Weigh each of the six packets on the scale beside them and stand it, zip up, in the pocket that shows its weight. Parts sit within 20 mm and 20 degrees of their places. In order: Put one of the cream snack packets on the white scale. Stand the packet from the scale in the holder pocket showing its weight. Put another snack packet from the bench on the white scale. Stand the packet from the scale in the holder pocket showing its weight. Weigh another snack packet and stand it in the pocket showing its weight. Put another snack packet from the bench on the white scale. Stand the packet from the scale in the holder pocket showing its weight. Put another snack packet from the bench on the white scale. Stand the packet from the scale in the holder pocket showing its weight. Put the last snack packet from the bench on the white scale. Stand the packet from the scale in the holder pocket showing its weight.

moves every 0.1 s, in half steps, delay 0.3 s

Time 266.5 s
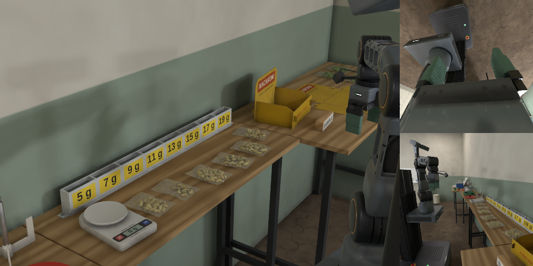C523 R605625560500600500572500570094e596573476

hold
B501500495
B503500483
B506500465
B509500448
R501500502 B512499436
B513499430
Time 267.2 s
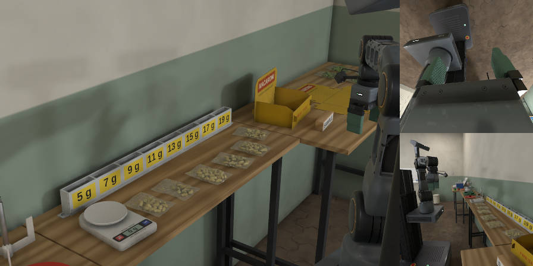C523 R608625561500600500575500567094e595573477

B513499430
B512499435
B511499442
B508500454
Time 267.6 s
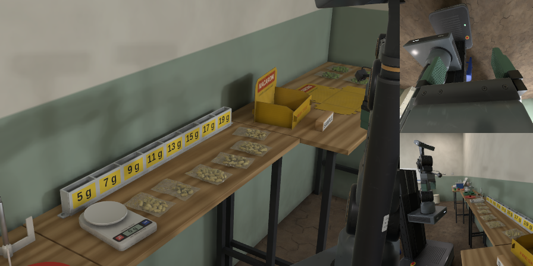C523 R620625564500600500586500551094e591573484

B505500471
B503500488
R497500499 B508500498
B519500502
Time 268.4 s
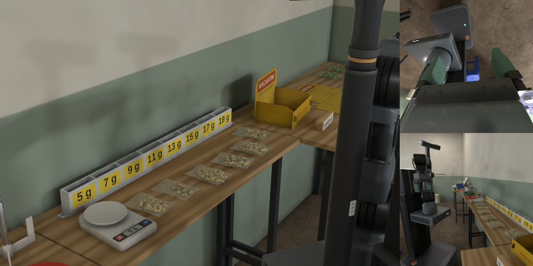C523 R626625570500600501593500538094e586574496

B564500500
B563500500
B559500500
B554500500
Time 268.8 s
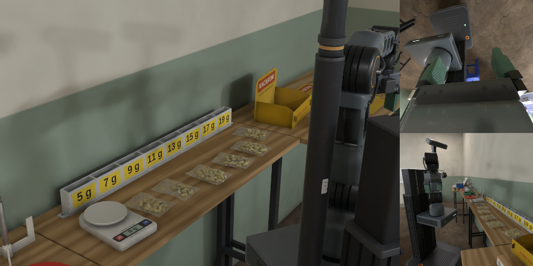C523 R617625594500600500592500538094e577574519

B544500500
B531500500
B518500500
hold
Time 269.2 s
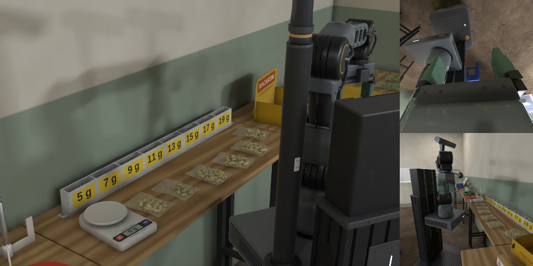C523 R608625615500600500592500538094e569573540

hold
hold
hold
R475506503500498500500
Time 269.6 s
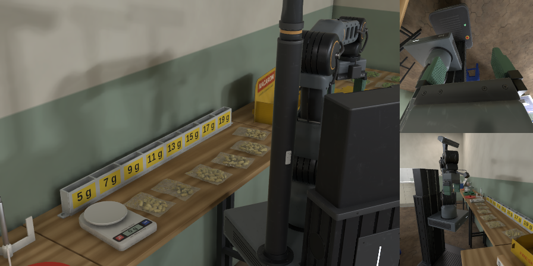C523 R607625619500600500592500538094e567573544

R450512505500496500500
R422520507500492500500
R405524510500490500500
R393526510500490500500
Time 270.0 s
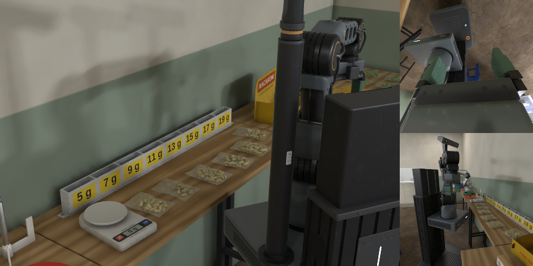C523 R602626619500600500592500539094e567574542

R390526510498490501500
R389528511499490503500
R389530511501490502500
R390530505501490502500
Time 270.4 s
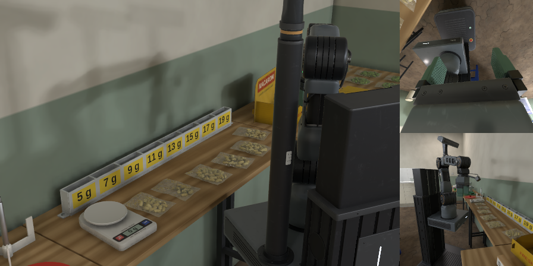C523 R581632621501600500589499546094e573575538

R390532498499488503500
R391534490498488501500
R393536481500488500500
R396536472501486502500
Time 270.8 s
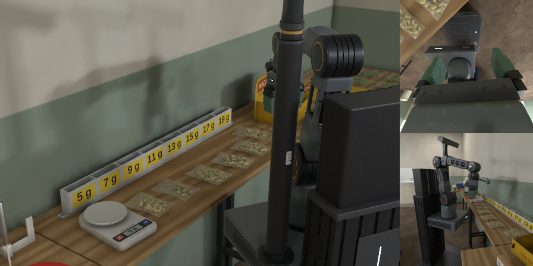C523 R557638622501600500585500553094e579574542

R397538464499486503500
R402540456499486503500
R407542450499486503500
R412540442501486502500
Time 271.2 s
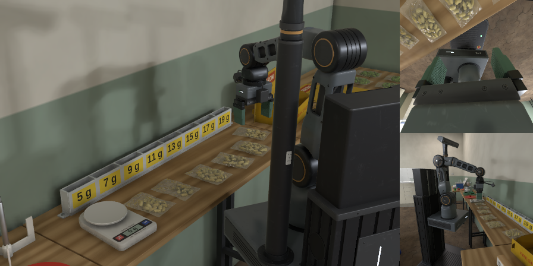C523 R538645618501600500580499560094e581573548

R414542435500486500500
R416542431498486501500
R421542431498486501500
R420542429498486501500
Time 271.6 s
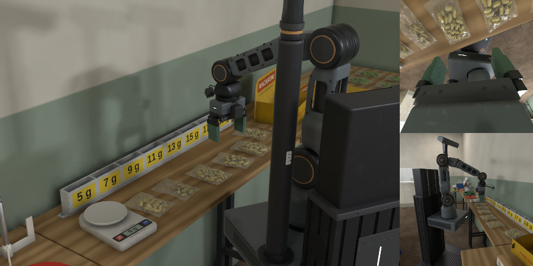C523 R516654604501600501573499568094e578572557

R420542429499486503500
R420542429499486503500
R420542429498486501500
R420542429498486501500
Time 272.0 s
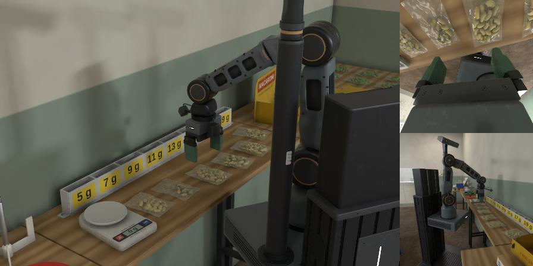C523 R500663590501600500566499575094e568572562

R420542429498484501500
R421542431500486500500
R427540436500488500500
R439532447499490503500
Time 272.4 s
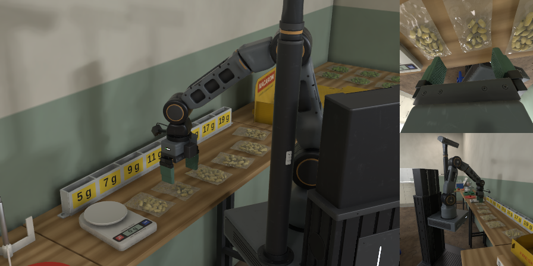C523 R483672574501600500557500582094e552575563

R455522463499492503500
R475512481498494501500
R490506492
hold
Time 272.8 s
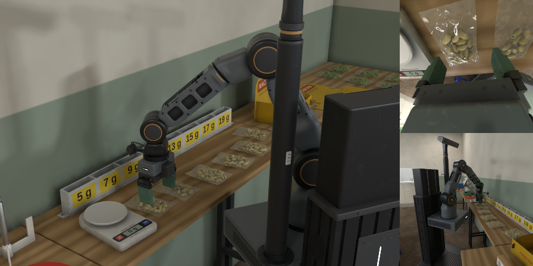C523 R472678564500600500551499586094e542579561

hold
R492516510500502500500
R485534517
R486538515
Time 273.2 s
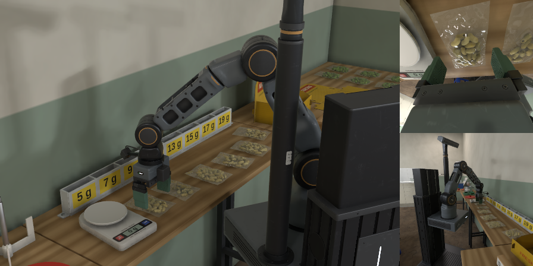C523 R469679562500600500550500587094e538581560

R493530505
R500518500
R502512499
R500508500
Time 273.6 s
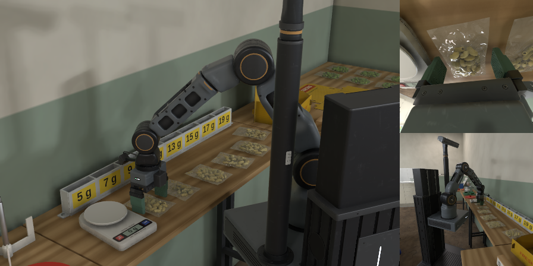C523 R467686564501600500550500586094e533584561

R500508500
hold
R500506500500500500500
hold
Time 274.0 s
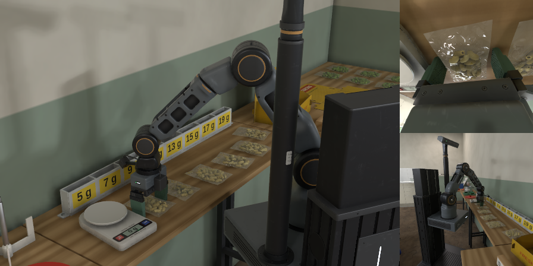C523 R467687564500600500550500586093e532584561

hold
R500504500
R500502500500500500476
hold
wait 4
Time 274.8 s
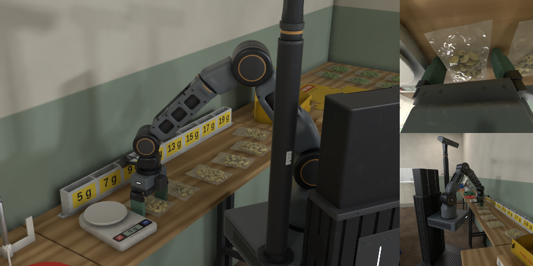C523 R467687564500600500550500586086e533584561

R500498500
R500478500500502500500
R497452499500508500500
R487438492500528500500
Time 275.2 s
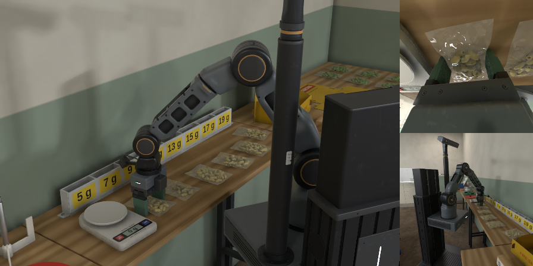C523 R467687564500600500550500586070e533584561

R477438484500550500500
R471452479500564500500
R470464477500570500500
R468478478499570498500
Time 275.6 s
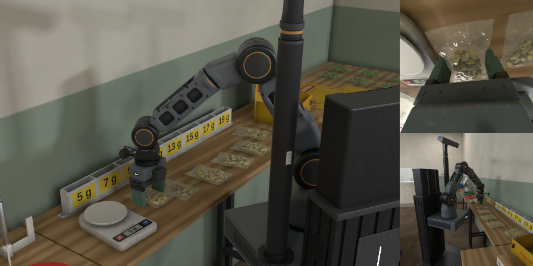C523 R465678563500600500562500579070e536582560

R468484478500570500500
R468490478500572500500
R470496477500570500500
R468500478500570500500
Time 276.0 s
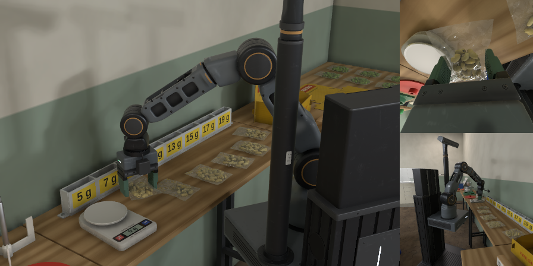C523 R459671558500600500592500539070e534583559

R469502480500570500500
R471502479500568500500
R472502480501564502500
R477502484501554502500
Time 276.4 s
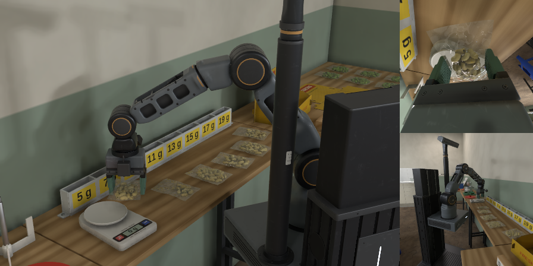C523 R452670554500600500599500488070e529587557

R483502490500540500500
R491500494500522500500
hold
hold
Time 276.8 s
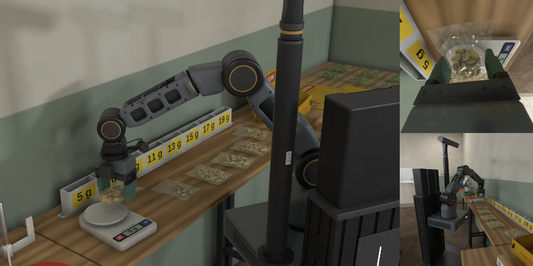C523 R447670550500600500585500448070e525590556

R500500500
hold
hold
hold
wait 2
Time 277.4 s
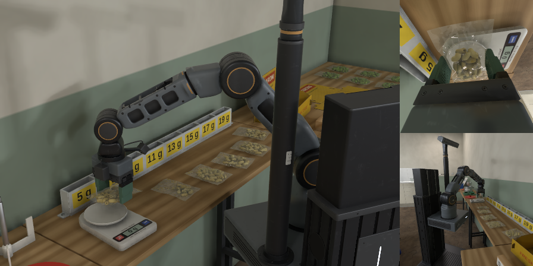C523 R446670549500600500582500443070e524590555

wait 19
R496514501
R492528498
R493532500
R497526499
R500520500
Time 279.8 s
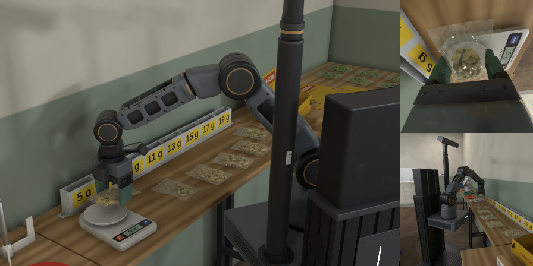C523 R445673549500600500582500443070e523591555

R500514500498500501524
R500506500
hold
hold
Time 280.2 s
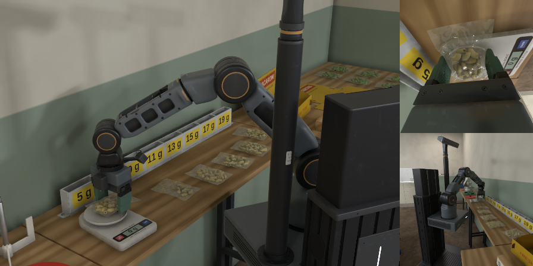C523 R445678549500600500582500443070e521593555

hold
hold
hold
hold
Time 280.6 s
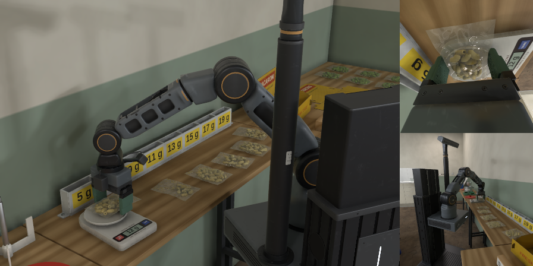C523 R445678549500600500582500443090e521593555

hold
R501500502490500507500
R501498502480500514500
R502496503473500521500
R501498502470500523500
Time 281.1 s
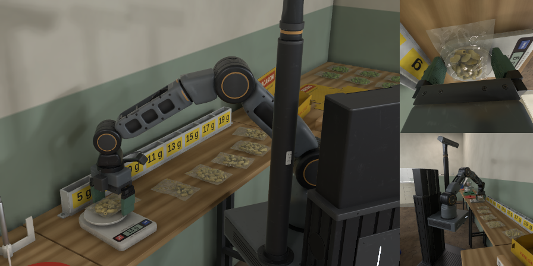C523 R445678549499600499582500443094e522592556

R501498504467500523500
R501496504467500523500
R502498503467500523500
R504498502467500523500
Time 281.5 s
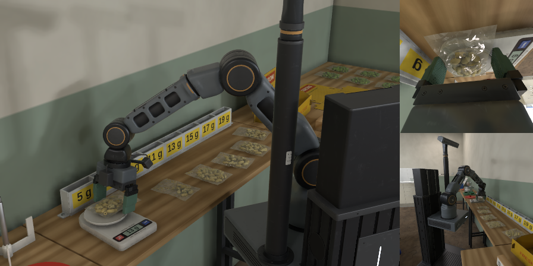C523 R445678549487597482582500443094e526589559

R504498502467500523500
R502496503467500523500
R502496503467500523500
R502498503467500523500
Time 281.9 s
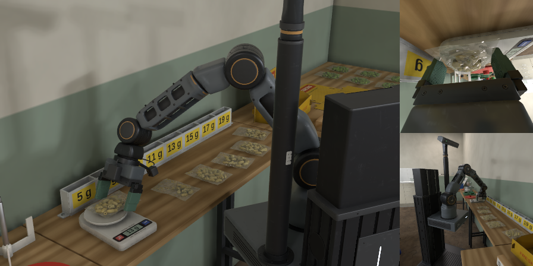C523 R445677550470585457582500443094e529587565

R502498503468500524500
R502498503468500524500
R503496505467500523500
R502496506469500521500
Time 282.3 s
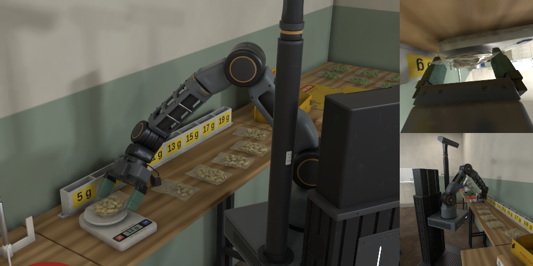C523 R446677551459569441582500443094e529587568

R502498506472500519500
R502500503478500517500
hold
R500500500495500503500
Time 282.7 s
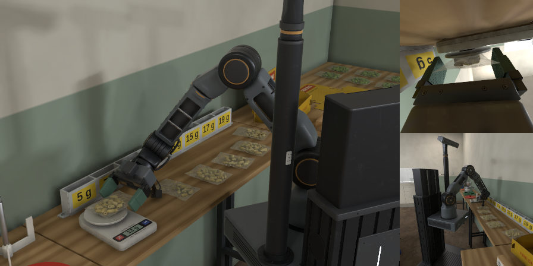C523 R446676552449546427582500443094e526590573

R500498500
hold
R502500499500500500474
hold
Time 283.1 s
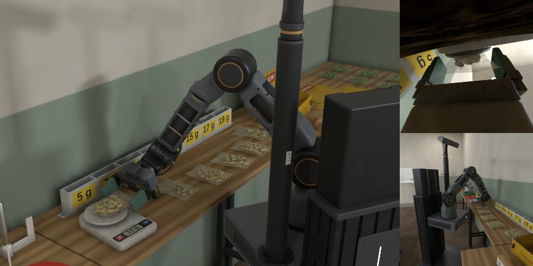C523 R447676552446534423582500443094e524593576

R500500500
hold
hold
hold
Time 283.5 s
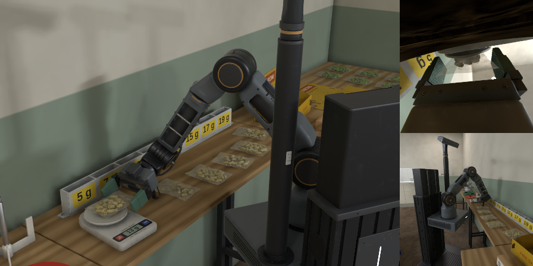C523 R447676552446534423582500443093e524593576

hold
hold
R500498500502500499500
R501492502510500493500
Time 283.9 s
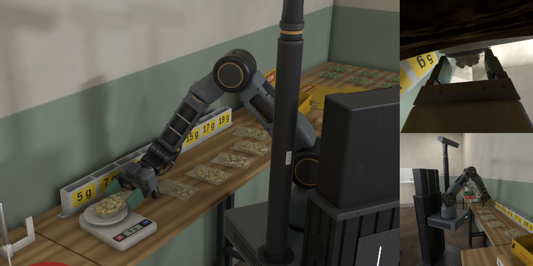C523 R447676552446534423582500443068e524593576

R503484501520500486500
R502478499525500480500
R500476500529500478500
R498474501531498479500
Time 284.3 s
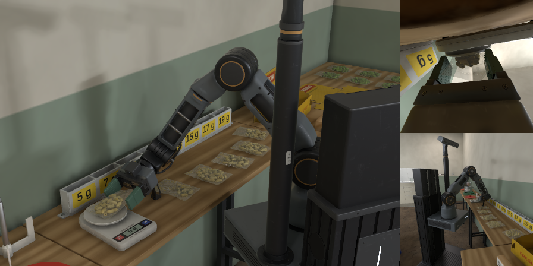C523 R447675553448542426582500443068e526590574

R499474498533498477500
R497476495533500477500
R495478493531500479500
R495478493531500479500
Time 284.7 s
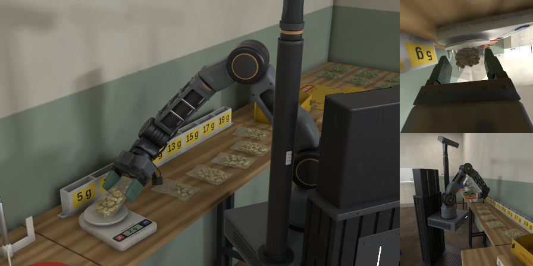C523 R447670552456562435582500443068e532586570

R494478495531500479500
R494478492531500479500
R493480490533500477500
R493482490533500477500
